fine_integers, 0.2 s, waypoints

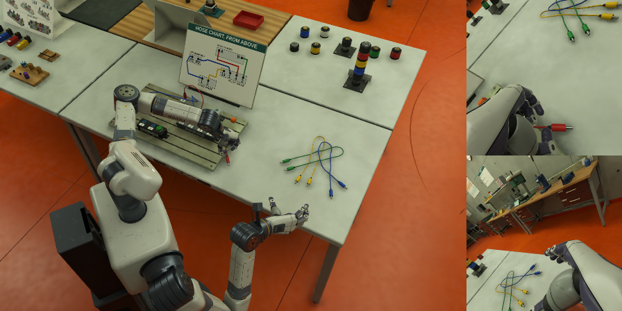R 519 -82 235, 58 72 -38, 76 -65 -6, 96, tips 15 -12 123, 21 106 124, 4 106 125, -13 107 122, -28 104 102. L 488 351 46, -19 -13 -97, -96 -17 21, 12, tips 17 -28 106, 17 -66 108, 6 -43 74, -10 -40 67, -22 -39 59. Base. Camera 91 -665 1400, 24 57 -78, 90 -42 -4
51926,-8220,23486,-20712,-9070,-13440,9600,1494,-1202,12307,2111,10564,12424,395,10633,12533,-1255,10668,12163,-2815,10436,10223,48799,35065,4649,22447,-18552,-913,1221,1730,-2762,10627,1740,-6623,10752,646,-4342,7446,-976,-4021,6656,-2155,-3926,5922,0,0,0

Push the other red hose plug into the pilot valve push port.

52009,-8160,23524,-20704,-9072,-13448,9600,1492,-1200,12307,2112,10562,12425,393,10631,12533,-1256,10666,12164,-2815,10434,10224,48705,35029,4470,22469,-18575,-878,1311,1733,-2678,10606,1663,-6653,10735,567,-4339,7422,-957,-4021,6674,-2134,-3947,5852,1,-3,0
